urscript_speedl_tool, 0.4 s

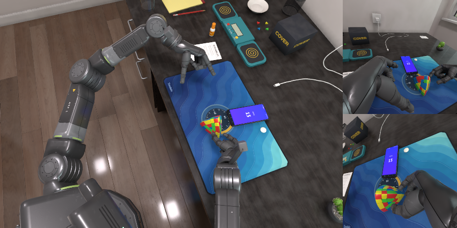R 193 744 256, -36 49 79, 89 44 12, 25, tips 15 19 124, 15 74 125, 6 44 74, -10 40 66, -22 39 59. L 109 647 444, 22 70 -68, -96 5 -27, 71, tips 15 12 123, 15 -105 124, 6 -43 74, -10 -41 66, -21 -39 60. Camera 801, 2 91 41, 100 -2 0

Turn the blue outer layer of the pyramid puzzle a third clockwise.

speedl(in_tool([0.022, -0.058, -0.164, 0.00, 0.00, 0.00]), a=5) # right
rq_move(95) # right
set_thumb([0.000, -0.058, 0.000]) # right
set_index([0.000, 0.057, 0.000]) # right
set_middle([0.000, 0.000, 0.000]) # right
set_ring([0.000, 0.000, 0.000]) # right
set_little([0.000, 0.000, 0.000]) # right
speedl(in_tool([0.001, 0.000, 0.000, 0.00, 0.00, 0.00]), a=5) # left
rq_move(66) # left
set_thumb([0.000, 0.000, 0.000]) # left
set_index([0.000, 0.000, 0.000]) # left
set_middle([0.000, 0.000, 0.000]) # left
set_ring([0.000, 0.000, 0.000]) # left
set_little([0.000, 0.000, 0.000]) # left
